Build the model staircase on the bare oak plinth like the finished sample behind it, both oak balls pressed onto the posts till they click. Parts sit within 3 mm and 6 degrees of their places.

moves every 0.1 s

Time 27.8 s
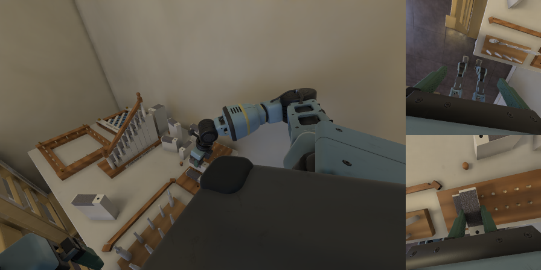C538 R498628359482598512557501582031e580548350 L449578249500600500553500585110e397543196 E443538

R503508498
hold
hold
hold
R499502499
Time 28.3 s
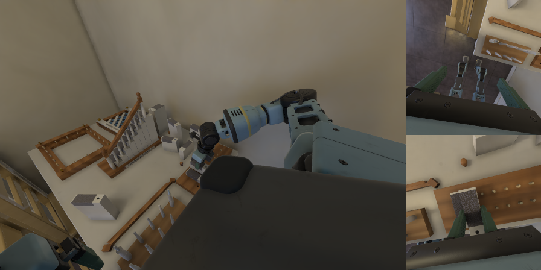C538 R499630358482598512557501582031e581549350 L449578249500600500553500585110e397543196 E443538

R498505498
R498506498
R499505499
R500504500
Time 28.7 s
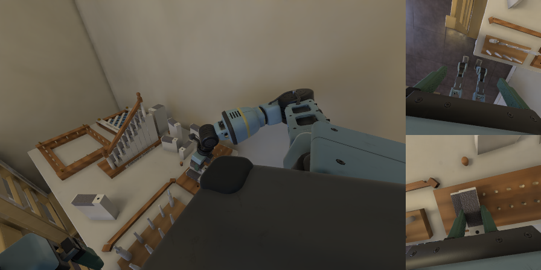C538 R498633358482598512557501582031e579549351 L449578249500600500553500585110e397543196 E443538

R501503500
R500503500
R500504500
R500505500
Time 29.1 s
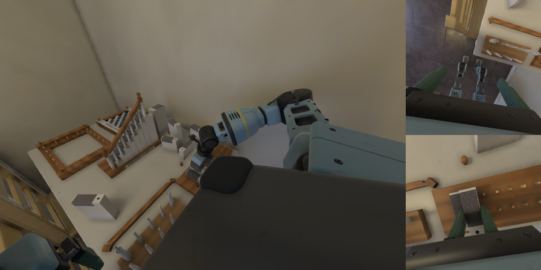C538 R499634358482598512557501582031e579549351 L449578249500600500553500585110e397543196 E443538

R500505500499500499500
R500505500
R500505500
hold
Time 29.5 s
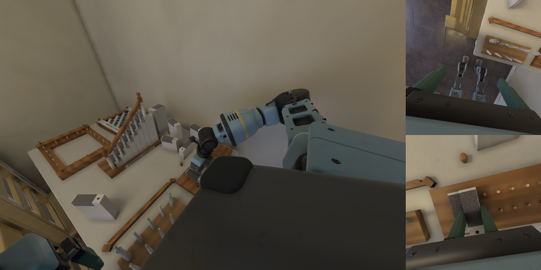C538 R498636358482598511557501582031e577550352 L449578249500600500553500585110e397543196 E443538

hold
hold
R500502500500500500511
hold
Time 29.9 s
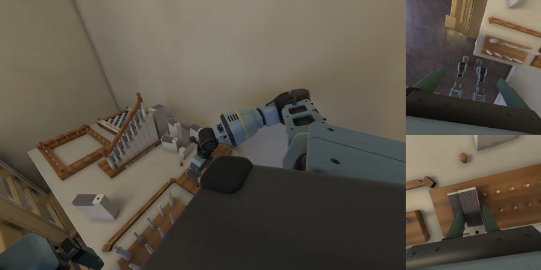C538 R499637358482598512557500582042e578550352 L449578249500600500553500585110e397543196 E443538

hold
hold
R500497500
R500484501500501500500
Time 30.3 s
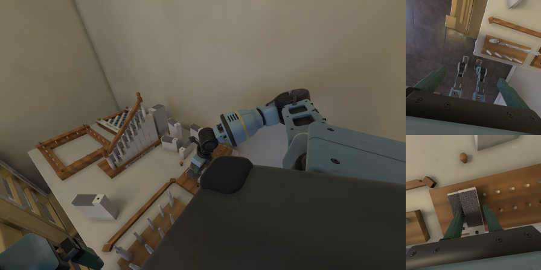C538 R499636358482598512557501582042e578550352 L449578249500600500553500585110e397543196 E443538

R498472503500504500500
R493469512500515499500
R487473522500526499500e485491507
R483481526500531500500e476489509
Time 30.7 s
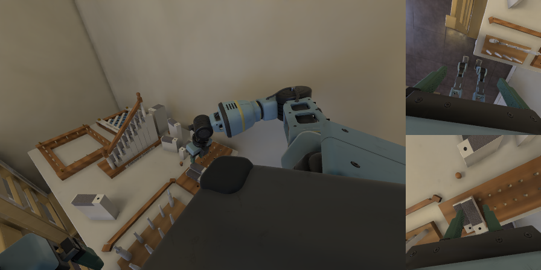C538 R495623364486598516578501563042e576547352 L449578249500600500553500585110e397543196 E443538

R483487528501532500513e472491509
R484492527500533499500e473496508
R484494526500533500500e472496507
R485496525501532500500e471496506
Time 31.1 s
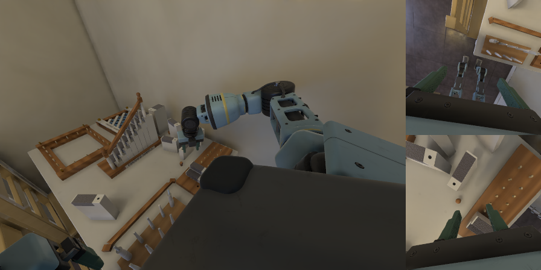C538 R487620376496598520598500518055e564545356 L449578249500600500553500585110e397543196 E443538

R485497525501532500500e470494505
R484498526500532500500
R483497527500531500500
R484502525500528499500
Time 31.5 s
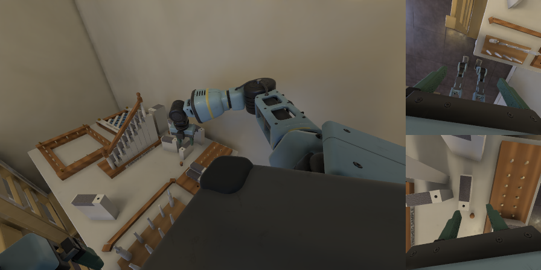C538 R482619386505598520597500476055e550543358 L449578249500600500553500585110e397543196 E443538

R486506523501525500500
R490510518501518500500
R495514511501512500500
R498510505500506500500
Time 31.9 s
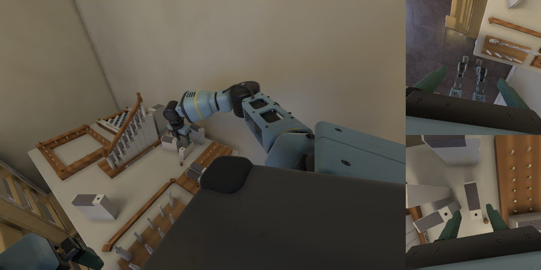C538 R477623394512598518585499448055e539546358 L449578249500600500553500585110e397543196 E443538

hold
R500500500
hold
R500502500
R502510501501501500500
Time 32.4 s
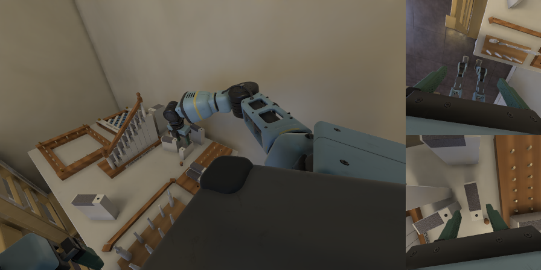C538 R477624394511598517585499448055e538546358 L449578249500600500553500585110e397543196 E443538

R503518501501502501500
R503523501
R502523501500501500500e495507499
R501519501e493505499
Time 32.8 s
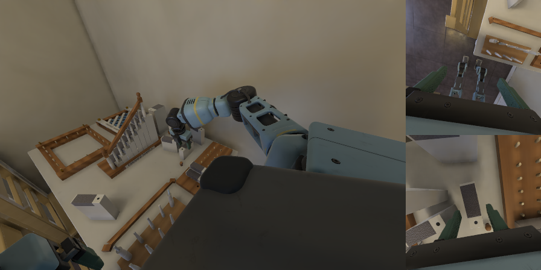C538 R478633395511598518584500446055e537550357 L449578249500600500553500585110e397543196 E443538

R500513500
R500506500
R500502500
hold
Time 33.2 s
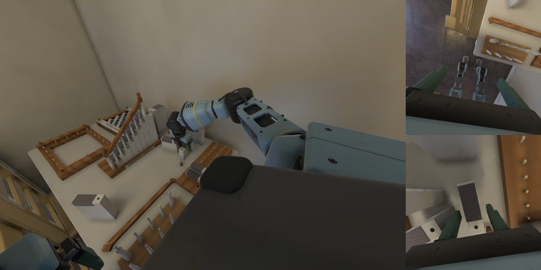C538 R478636395511598518584500445055e536551357 L449578249500600500553500585110e397543196 E443538

R500500500500500500460
R500500500500500500460
R500500500500500500460
R500500500500500500462
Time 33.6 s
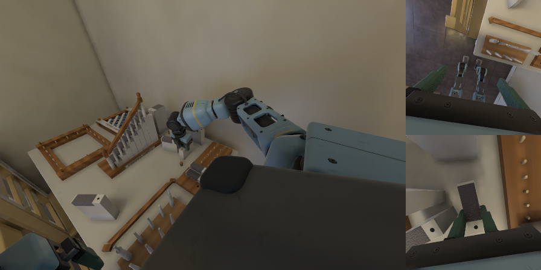C538 R478637395511598518584500445031e536551357 L449578249500600500553500585110e397543196 E443538

hold
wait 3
R502489500500496500500
R506478500500491500500
R519474501500483500500
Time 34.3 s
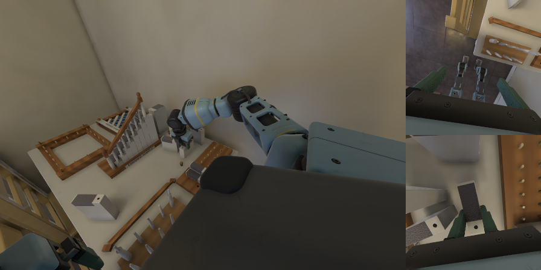C538 R479633395511598518586500449031e540549358 L449578249500600500553500585110e397543196 E443538

R532476500500475500500
R539482499499469501500
R539488497499467500500
R537491492500466500500
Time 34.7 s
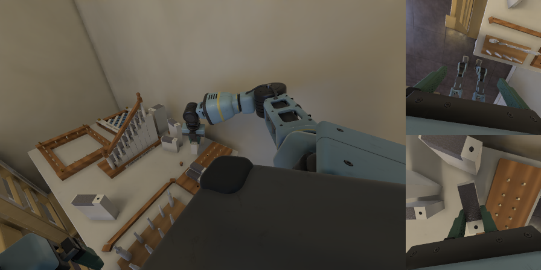C538 R493625395502598521599501487031e562546356 L449578249500600500553500585110e397543196 E443538

R532491485500466500500
R525492475500466500500
R517492467500467500500
R510492461500467500500
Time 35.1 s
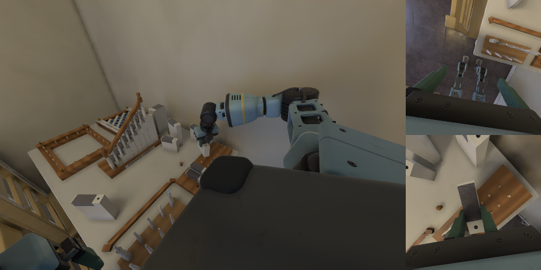C538 R506621384490598519590501543031e582548350 L449578249500600500553500585110e397543196 E443538

R504494458499468500500
R501500460499473500500
R500506465499478500500
R499512476499484500500
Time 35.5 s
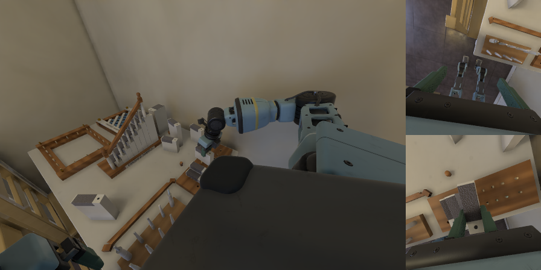C538 R507620367483598513565502576031e590548346 L449578249500600500553500585110e397543196 E443538

R499514488500491500500
R500510495500496500500
hold
hold
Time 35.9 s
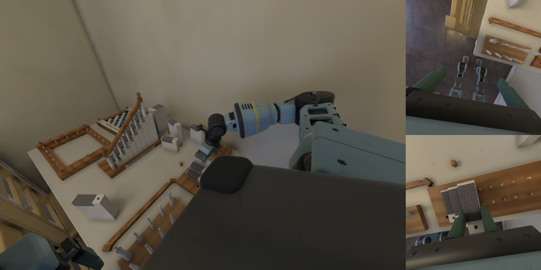C538 R507624364482598511558502582031e589549346 L449578249500600500553500585110e397543196 E443538

hold
R497502499
R495504497
R497505497
